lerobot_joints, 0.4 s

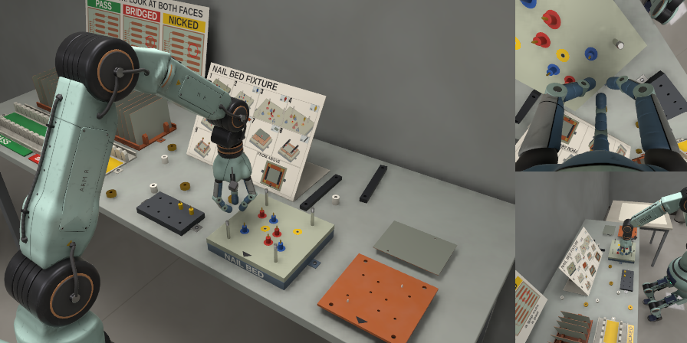R joints 17 14 107 3 49 -105, 414 -136 94, -2 -2 -100, 6 100 -2, 20, tips 0 -18 146, 16 9 147, -15 9 146. Torso joints 179. Base. Camera -463 -574 853, 76 32 -56, 37 -93 -4
{"j1.pos": 17.2, "j2.pos": 14.5, "j3.pos": 107.0, "j4.pos": 2.6, "j5.pos": 48.8, "j6.pos": -105.2, "grip.pos": 14, "thumb_x.pos": 0.0, "thumb_y.pos": -18.0, "thumb_z.pos": 146.3, "index_x.pos": 16.0, "index_y.pos": 8.8, "index_z.pos": 146.6, "middle_x.pos": -15.3, "middle_y.pos": 8.6, "middle_z.pos": 146.1, "t1.pos": 178.7, "forward.pos": 0.0, "left.pos": 0.0, "turn_left.pos": 0.0}

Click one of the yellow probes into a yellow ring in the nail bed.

{"j1.pos": 5.5, "j2.pos": 13.8, "j3.pos": 109.6, "j4.pos": 0.8, "j5.pos": 46.4, "j6.pos": -93.2, "grip.pos": 14, "thumb_x.pos": 0.0, "thumb_y.pos": -18.2, "thumb_z.pos": 147.1, "index_x.pos": 15.9, "index_y.pos": 8.8, "index_z.pos": 146.7, "middle_x.pos": -15.4, "middle_y.pos": 8.6, "middle_z.pos": 146.1, "t1.pos": 178.7, "forward.pos": 0.0, "left.pos": 0.0, "turn_left.pos": 0.0}
